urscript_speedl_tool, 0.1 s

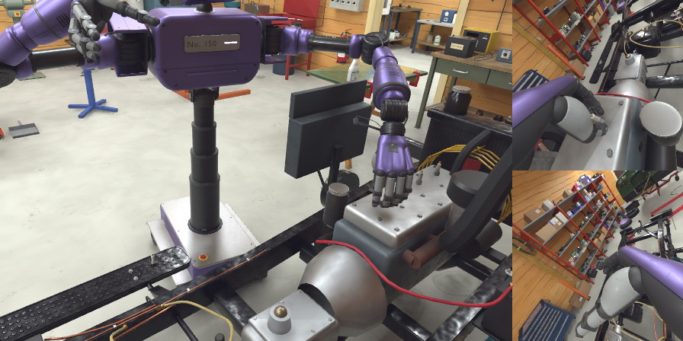R -357 185 1140, 80 27 -54, -59 14 -80, 168, tips 26 -19 216, 37 182 218, 7 183 219, -22 184 213, -49 181 180. L 501 778 1267, 1 100 1, 14 -1 99, 26, tips 27 -56 217, 37 -108 219, 7 -108 219, -22 -109 213, -48 -112 191. Camera 1677, 2 47 88, 100 -5 0

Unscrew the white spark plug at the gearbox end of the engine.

speedl(in_tool([0.000, 0.000, 0.000, 0.00, 0.00, 0.00]), a=5) # right
rq_move(0) # right
set_thumb([0.000, 0.000, 0.000]) # right
set_index([0.000, 0.000, 0.000]) # right
set_middle([0.000, 0.000, 0.000]) # right
set_ring([0.000, 0.000, 0.000]) # right
set_little([0.000, 0.000, 0.000]) # right
speedl(in_tool([0.001, 0.005, -0.001, -0.01, -0.02, 0.77]), a=5) # left
rq_move(216) # left
set_thumb([0.000, 0.000, 0.000]) # left
set_index([0.000, 0.000, 0.000]) # left
set_middle([0.000, 0.000, 0.000]) # left
set_ring([0.000, 0.000, 0.000]) # left
set_little([0.000, 0.000, 0.000]) # left
